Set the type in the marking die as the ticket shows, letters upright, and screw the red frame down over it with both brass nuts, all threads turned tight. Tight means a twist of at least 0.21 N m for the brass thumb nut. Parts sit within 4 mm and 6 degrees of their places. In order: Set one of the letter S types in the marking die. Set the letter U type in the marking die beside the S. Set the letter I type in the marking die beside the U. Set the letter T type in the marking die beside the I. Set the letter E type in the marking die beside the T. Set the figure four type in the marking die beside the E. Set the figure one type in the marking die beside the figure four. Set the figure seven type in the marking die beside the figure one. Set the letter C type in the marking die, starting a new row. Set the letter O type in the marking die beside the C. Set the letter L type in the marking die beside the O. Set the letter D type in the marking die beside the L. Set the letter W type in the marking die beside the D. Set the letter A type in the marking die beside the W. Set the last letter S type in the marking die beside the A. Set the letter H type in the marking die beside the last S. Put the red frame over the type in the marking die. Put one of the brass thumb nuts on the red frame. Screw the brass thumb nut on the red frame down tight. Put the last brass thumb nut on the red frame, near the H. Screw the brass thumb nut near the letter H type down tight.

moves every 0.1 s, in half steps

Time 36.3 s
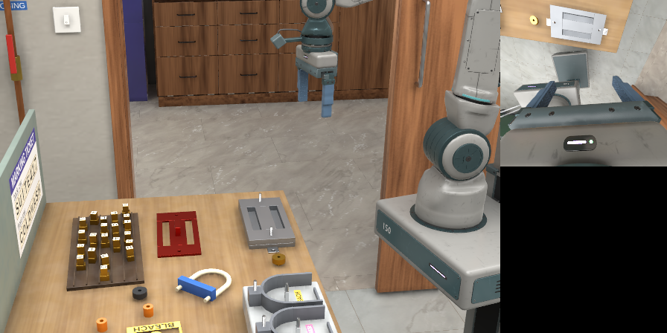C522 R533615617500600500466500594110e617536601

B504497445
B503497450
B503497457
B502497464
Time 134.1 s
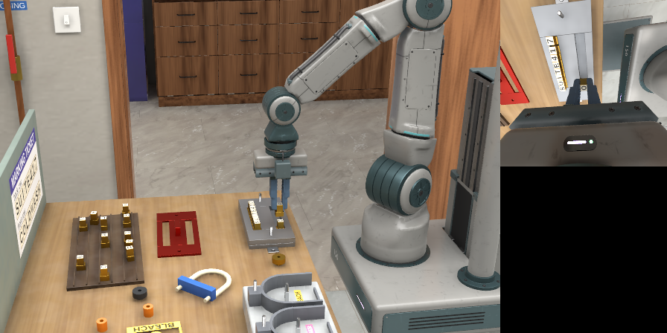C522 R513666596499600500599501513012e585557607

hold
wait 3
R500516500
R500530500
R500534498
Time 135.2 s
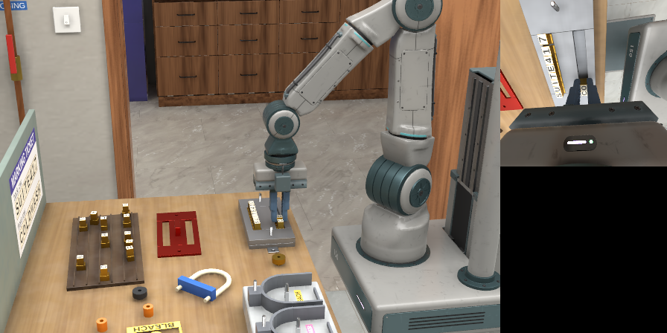C522 R513674595499600500599501513012e578557603

R500504498
R500500498500500500500
hold
R500500498500500500510
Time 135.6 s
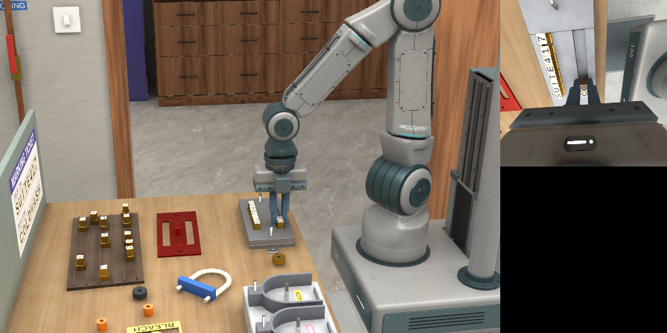C522 R513675595500600500599500513012e578556602

R500500498500500500509
hold
hold
R500496500
R500478500
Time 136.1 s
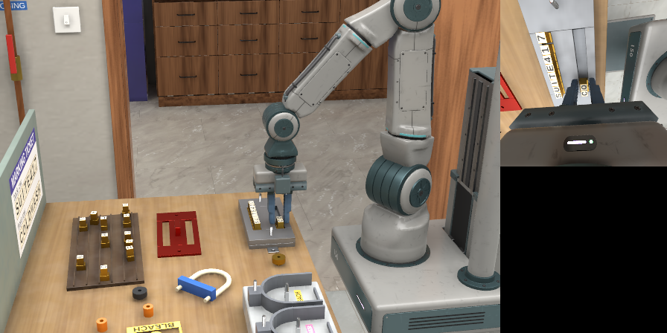C522 R513675595500600500599500513021e578556602

R494456500500496500500
R474438501500486500500
R444434501500474500500
R410456500500460500500
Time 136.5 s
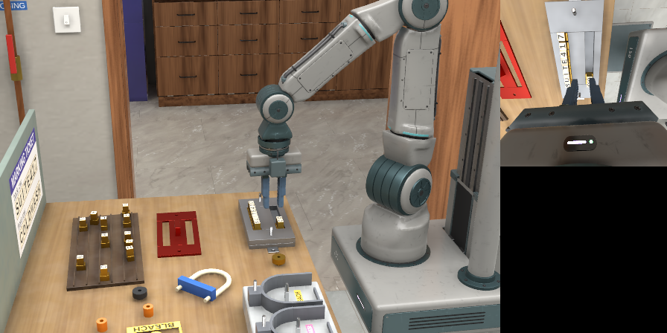C522 R508663595499600500598501522021e581557605

R384482499500446498500
R370498499500440498500
R368500501500438500500e378522407
R370500503500438502500
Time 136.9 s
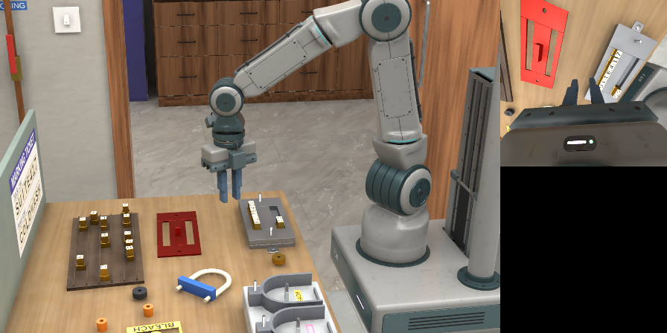C522 R486661594501600500584499554021e559559588

R368500501500438502500
R370502501500438500500
R370502501500438500500
R370502499500438502500
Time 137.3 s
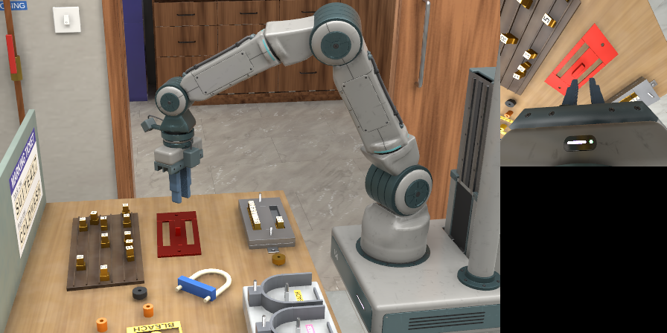C522 R456661595501600500549499587021e535568579

R370500499500438502500
R370500501500438502500
R372502501500440500500
R382508501500446500500
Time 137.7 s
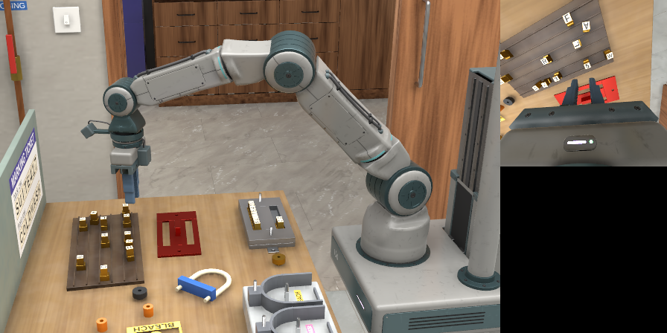C522 R430661594501600500507500600021e514583581

R398514500500456502500
R430524500498472502500
R460530501
R484522500
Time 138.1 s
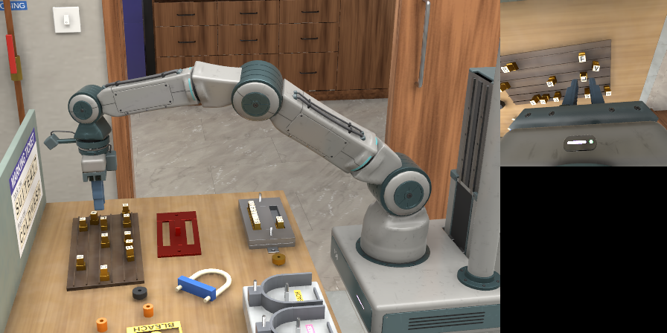C522 R415665594501600500485500599021e501597585

hold
hold
hold
hold
hold
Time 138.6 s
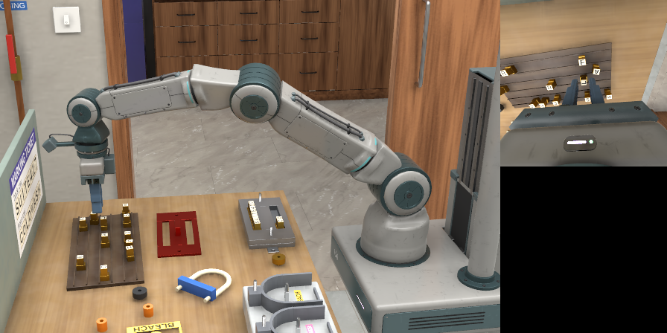C522 R414667594500600500486500599021e500597585

hold
R506518502500496500500
R512534502500492500500e504496488
R510540500
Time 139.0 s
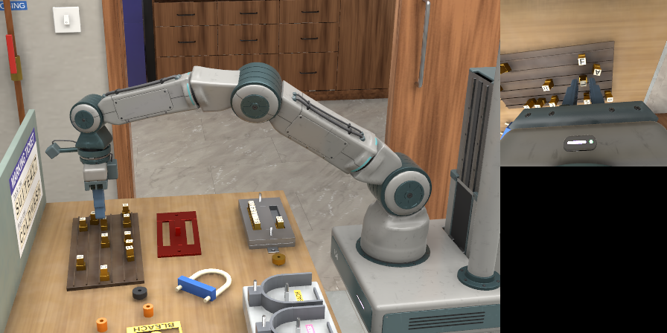C522 R415671595500600500482500598021e501597584

R504532500
R500520500
R500508500
hold
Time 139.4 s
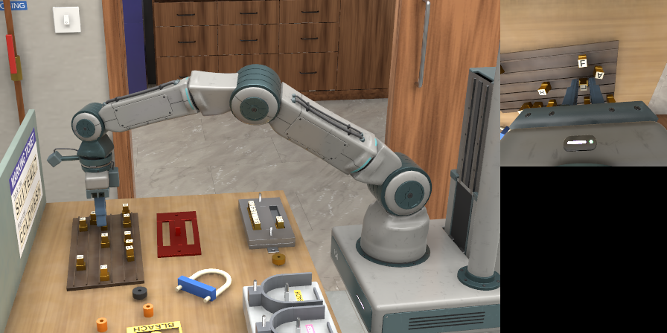C522 R415675594500600500482500598021e500598583

hold
R500500502502500500479
hold
R500500500
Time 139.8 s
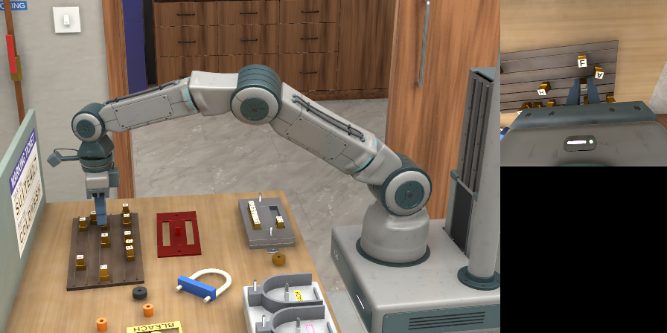C522 R415675595500600501482499598012e500598583

hold
R500496500
R500478500
R504456500498502500500
R526436501498512500500
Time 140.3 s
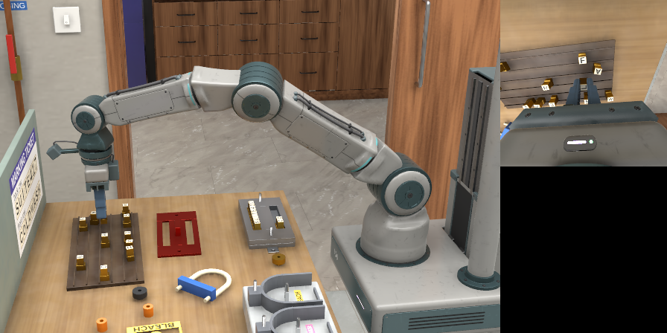C522 R416669595500600500483500599012e501596583

R554434503500526500500
R588452504502542500500
R612478505500554500500
R626494505500560500500
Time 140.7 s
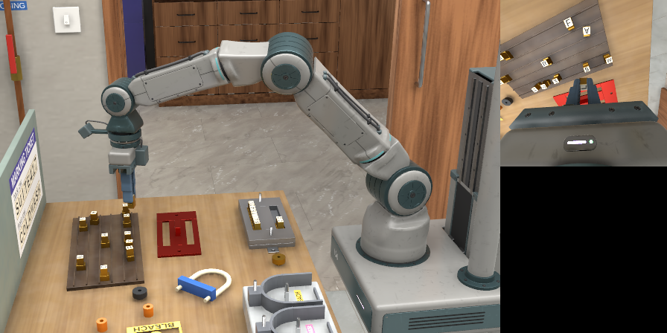C522 R435661595499600500515500599012e516581581

R628496507500562500500
R628498507500562498500
R628500507500564498500
R628500507500564498500
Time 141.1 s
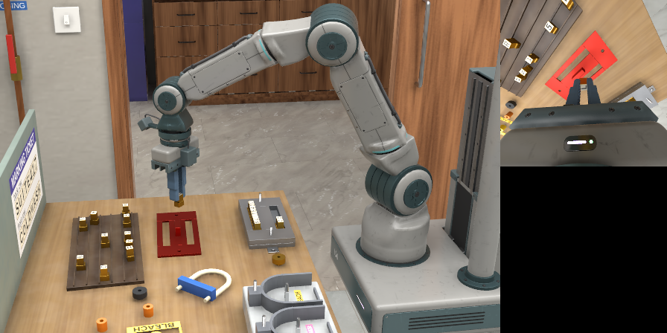C522 R461661597499600500556500583012e537567580

R628500505500562500500
R628498505500562500500
R628498507500562498500
R628498507500562498500
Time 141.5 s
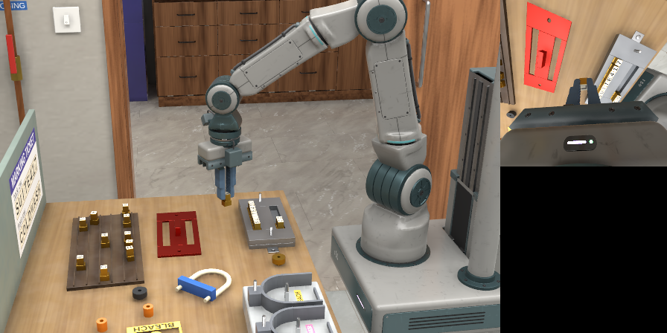C522 R487661598500600500586500551012e560558589

R626500507500562498500
R616504505500556500500
R600512504500546500500
R568522504500530498500
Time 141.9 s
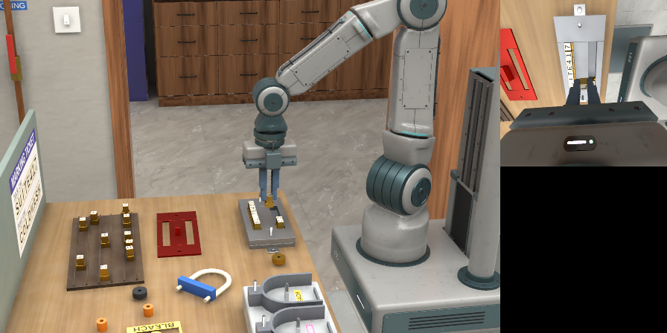C522 R510663599499600500599501516012e582557607

R540528503500514498500
R516520500
hold
hold
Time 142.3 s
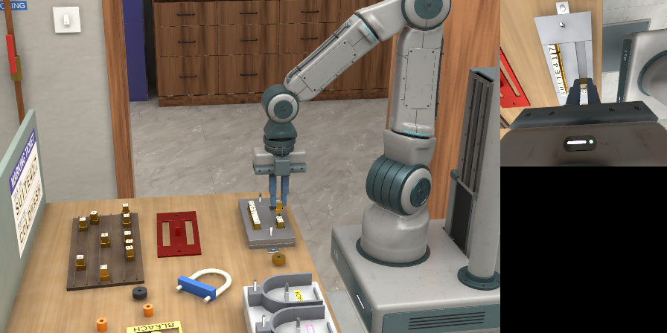C522 R513666599500600500599500513012e585557608

hold
R498500500
hold
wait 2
R500516500
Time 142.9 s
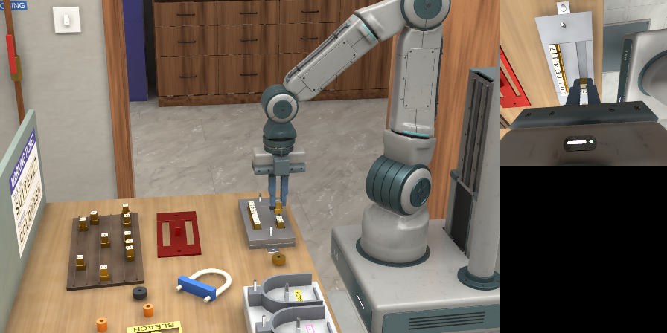C522 R513666599500600500599500513012e584557608

R500532498
R500534498
R500526498
R502522496
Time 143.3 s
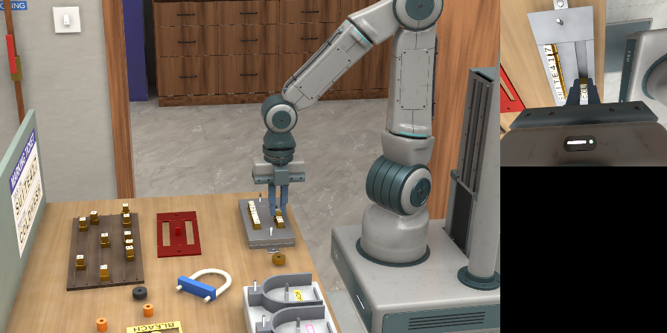C522 R513672599500600500599500513012e580557604

R500520494
hold
hold
hold
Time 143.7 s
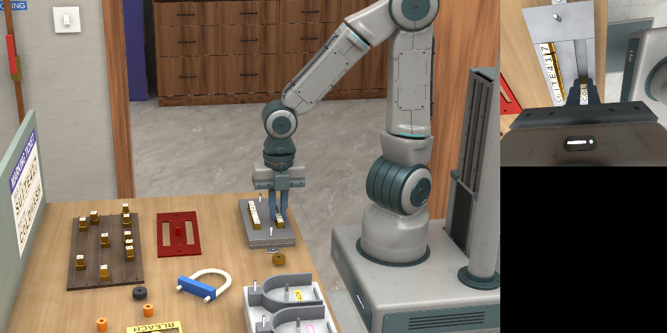C522 R513674598500600500599500513012e578556603

R500504498500500500510
R500504498500500500509
hold
hold
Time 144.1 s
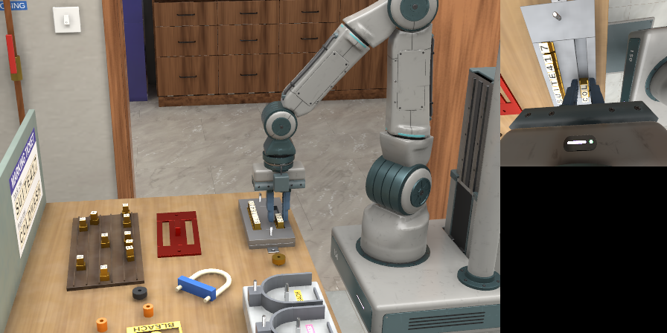C522 R513675598500600500599500513021e577556602

R500486500
R500464500e531504531
R486444492e531504533
R464434479
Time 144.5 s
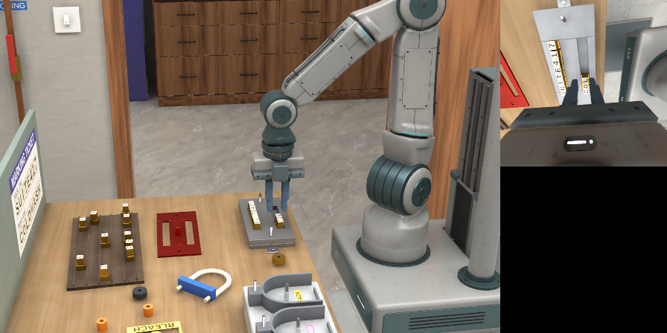C522 R511667597500600500599500513021e582557607

R435444461
R409470446500498500500
R393492436
R386500431500498500500
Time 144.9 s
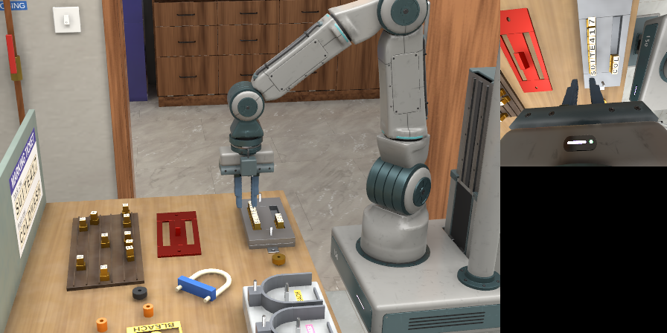C522 R493661586500600500599500514021e570557596

R386500431
R386500431500498502500
R388502431
R387502433500498502500
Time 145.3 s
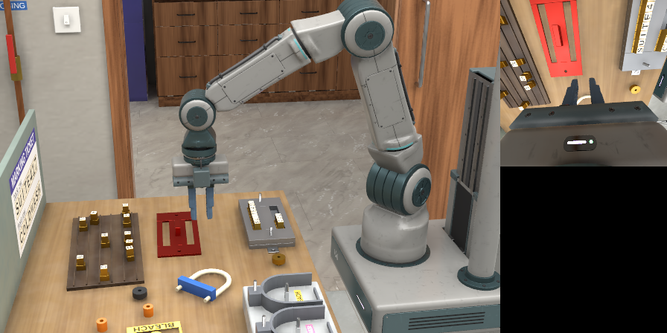C522 R470661571500600500599500515021e550562577

R385502433
R385500433500498500500
R388500431500498500500
R388500431
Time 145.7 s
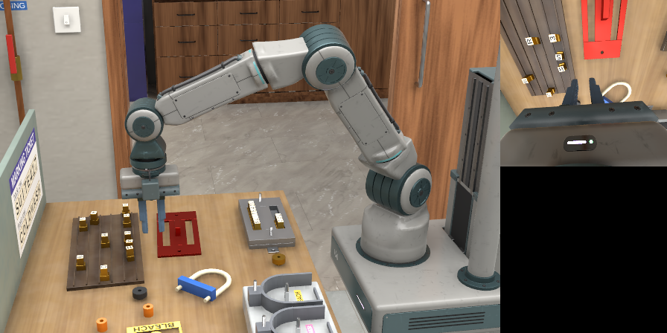C522 R446661557501600501599499517021e532574565

R391504436498498502500
R401510442498498502500
R423518454
R451528471500498502500
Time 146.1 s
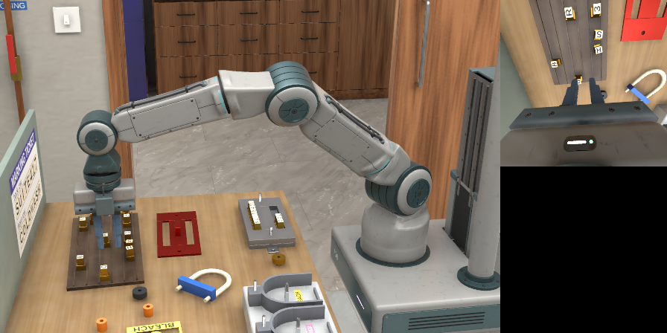C522 R428664546501600500598499518021e515590559

R474526487
R490514496
hold
hold
hold
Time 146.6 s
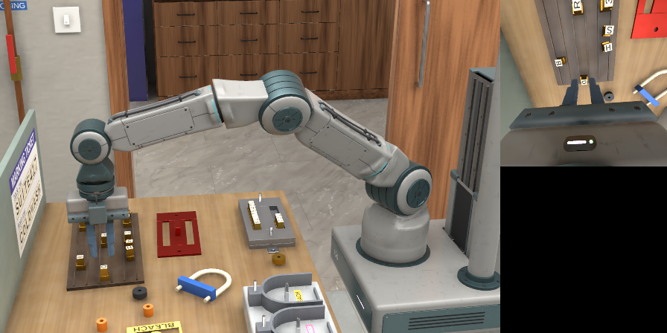C522 R426666545500600500598500519021e512594558

hold
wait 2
R502510490
R504520482
R504528480
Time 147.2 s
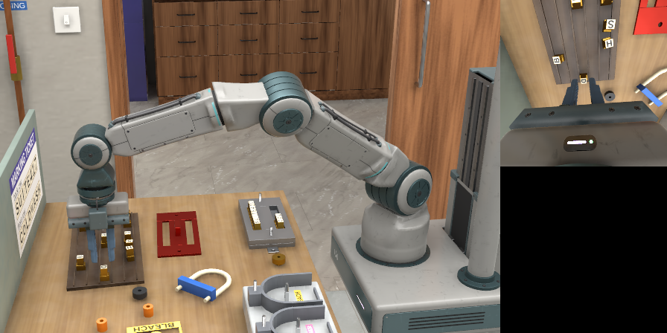C522 R427669542500600500598500519021e512594557

R504530486
R502528494
R500524498
R500514500
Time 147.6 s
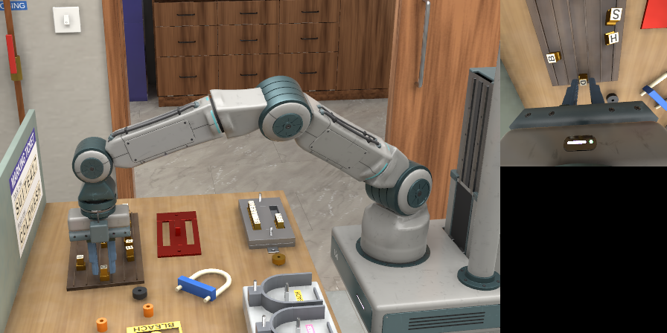C522 R427674541500600500598500519021e511596556

hold
hold
hold
R500500500500498500479
hold
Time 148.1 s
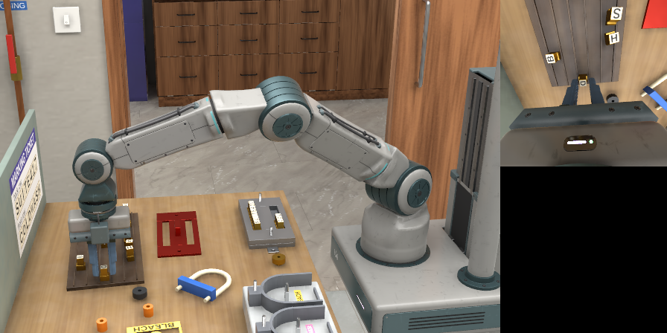C522 R427675541500600500598500519021e511596556

R500500500500500500500
hold
R500488500
R500466502
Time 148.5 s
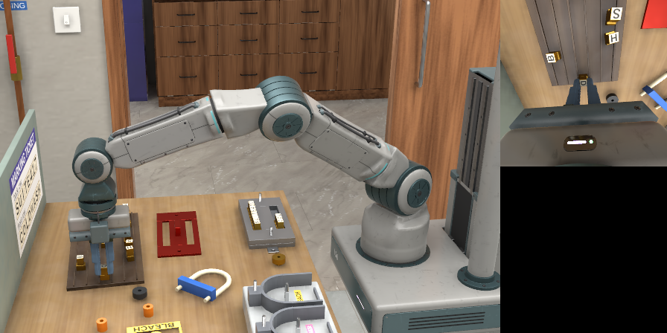C522 R427673541500600500598500519012e511596556

R512444510500486500500e520474506
R533432525500464500500
R557442539500442500500
R575466554500424498500
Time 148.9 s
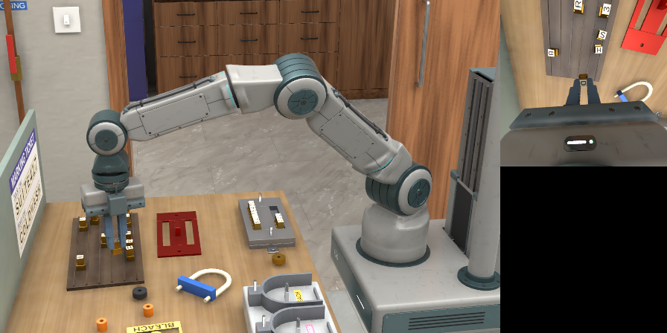C522 R435662547499600500588501547012e519586559

R583488560500414498500
R585498562500410498500
R585498562500410498500
R583500560500410498500
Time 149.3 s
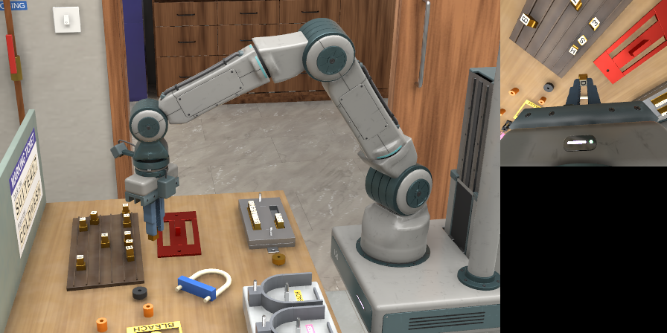C522 R450661558500600500550500586012e532572570

R583500560500410498500
R585498560500410498500
R585498562500410500500
R585498560500410500500
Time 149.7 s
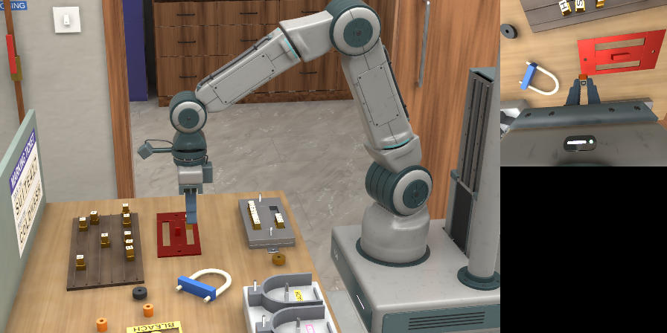C522 R470661572499600500481500598012e545563582

R585500560500410498500
R583500560502410498500
R583500562500412500500
R585498560500410500500
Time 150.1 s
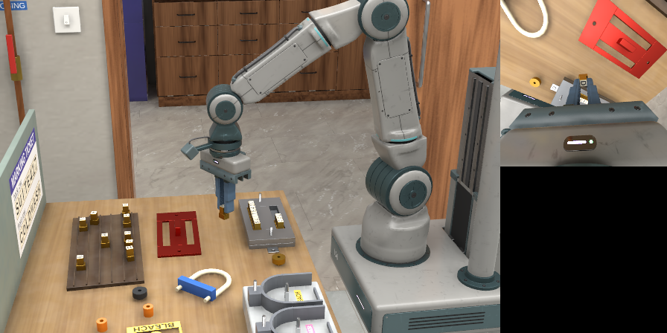C522 R484661583500600500432500573012e560558591

R585498560500410498500
R583498560502410498500
R583502560500412498500
R583506560500416500500
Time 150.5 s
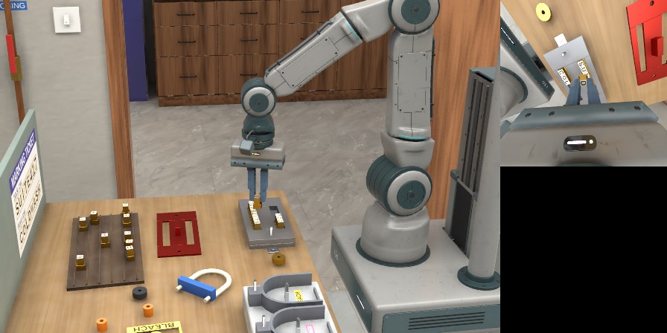C522 R504661597500600500401500511012e576556597

R569516550500434500500
R545526531500462500500
R522526514
R508516506
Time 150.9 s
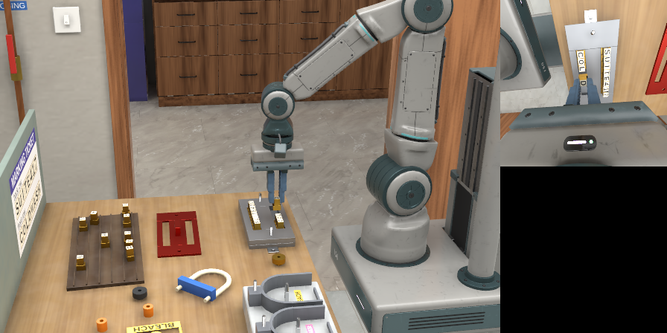C522 R512666603500600500401500487012e584557600

hold
hold
hold
R500498500500498500500
hold
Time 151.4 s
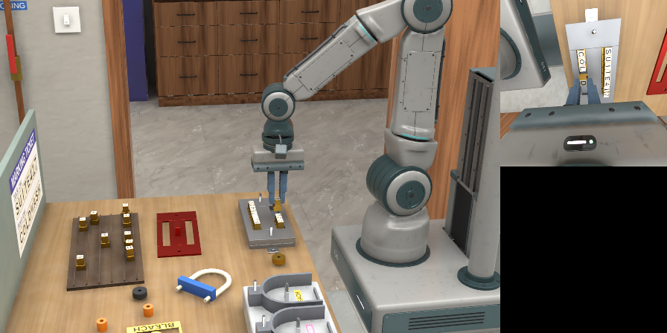C522 R512666603500600500401500487012e584557600

hold
hold
R500516500
R500530500
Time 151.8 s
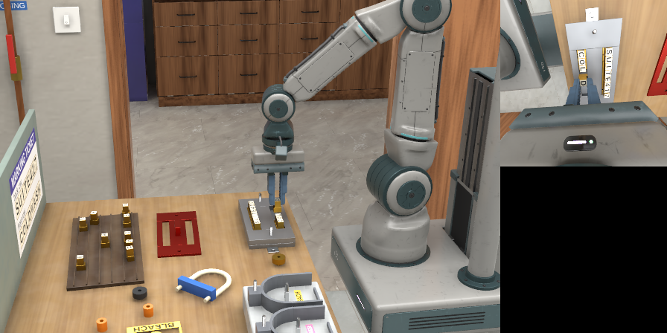C522 R512668603500600500401500487012e583556600

R500534500
R500526498500498500500
R502520496
R500516494
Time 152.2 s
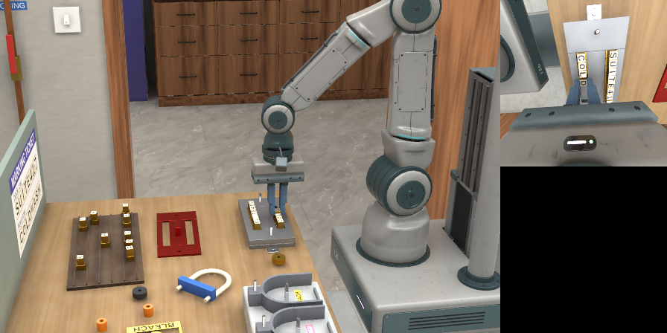C522 R513674602500600500401500486012e578556599

R500510496
hold
hold
R500500500500500500510
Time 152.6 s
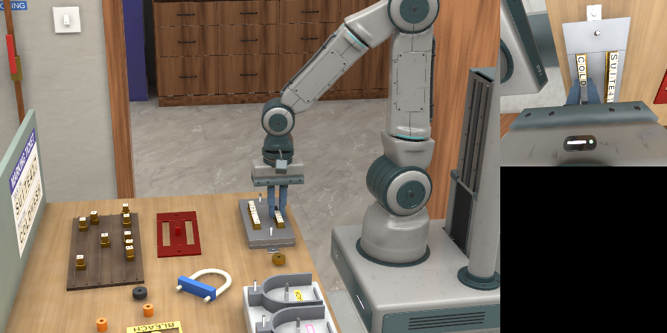C522 R512674602500600500401500486013e577556598

R500500500500500500509
hold
hold
R500496500
R500478500
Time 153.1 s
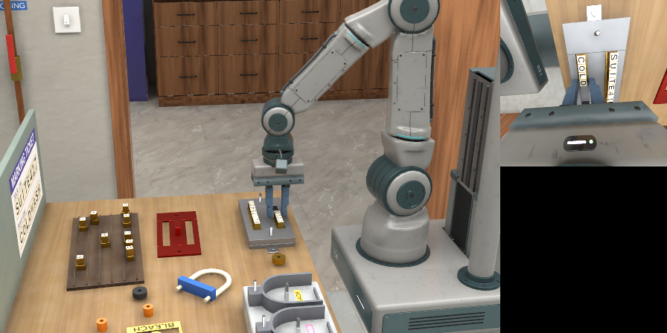C522 R512674602500600500401500486021e577556598

R494456500
R472438501
R446436505
R410456506500498498500
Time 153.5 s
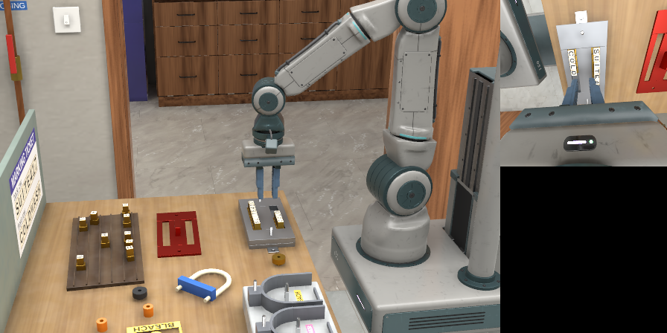C522 R505662603500600500401500486021e581556599

R386482509
R370498509500498500500
R370500511502498502500
R370500511502496502500e381528467
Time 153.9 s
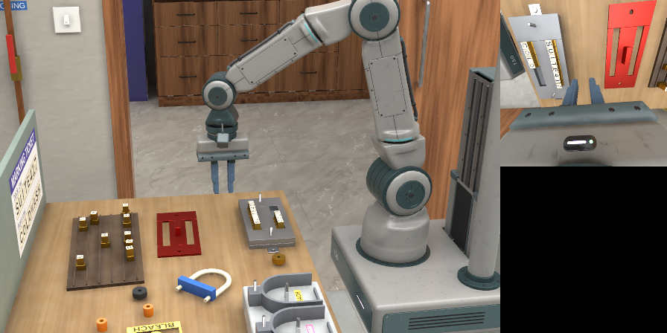C522 R479660604500600500401500484021e558558594

R370502511
R370502511500498500500
R370500511500498502500
R370500511500498502500
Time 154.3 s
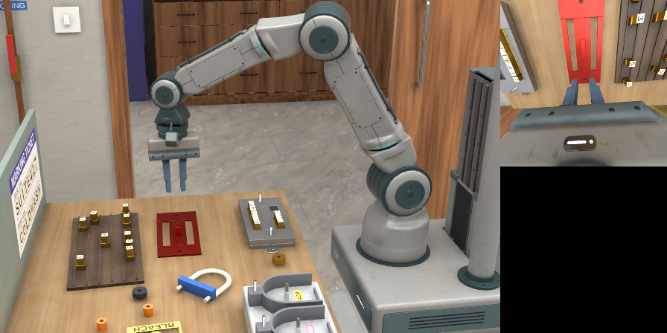C522 R452661606500600500402500482021e534567589

R372502509500496502500
R384508509
R400516510
R432526506
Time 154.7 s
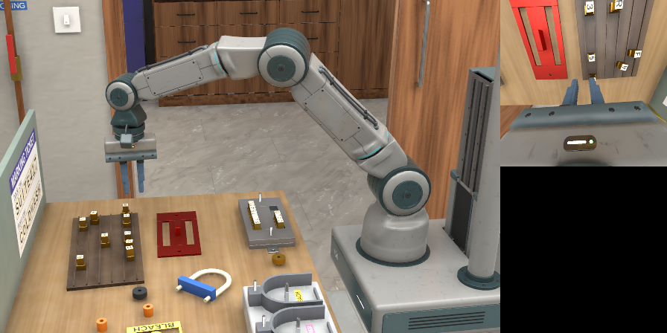C522 R430663608500600500402500480021e514581590

R460532503
R484522502
R494508500
hold
hold
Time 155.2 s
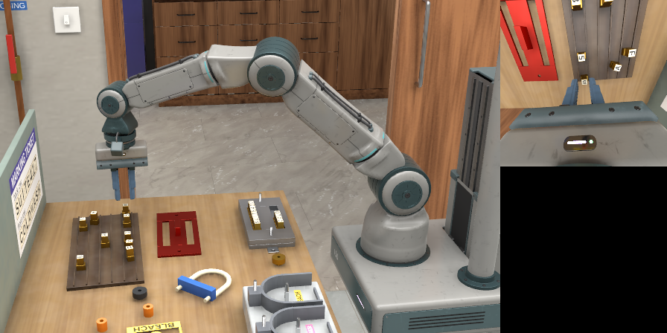C522 R426667608500600500402500481021e509585591

hold
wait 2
R498510510
R496520520e488514502
R496526522
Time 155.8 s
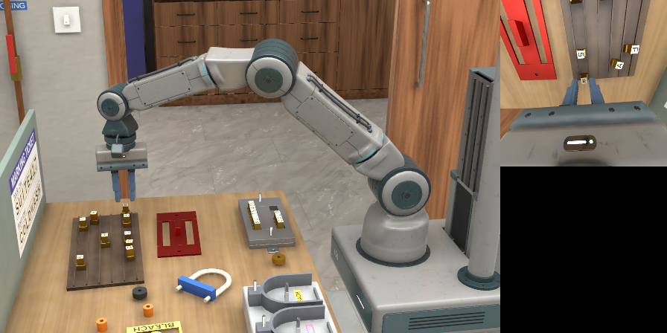C522 R426669610500600500402500481021e508587591

R496526514
R498526506
R500526504
hold
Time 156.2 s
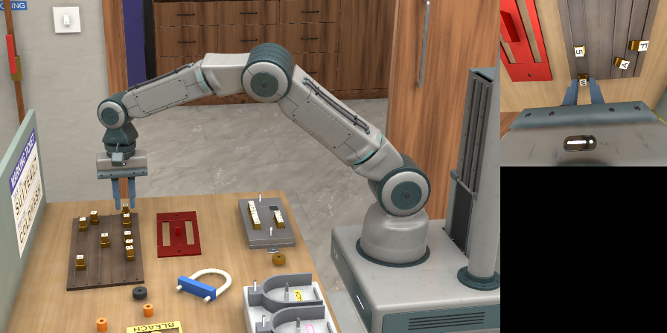C522 R425674612500600500402500481021e507589592

R502504500
R500500500
hold
R500500500500500500479
hold
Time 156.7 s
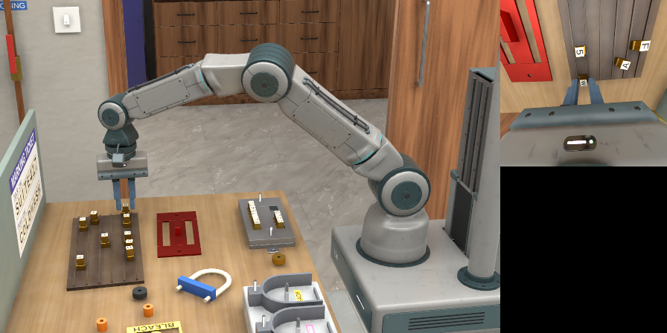C522 R425675612500600500402500481012e506589592

R500500500
hold
R500496500
R500478500
R504454500
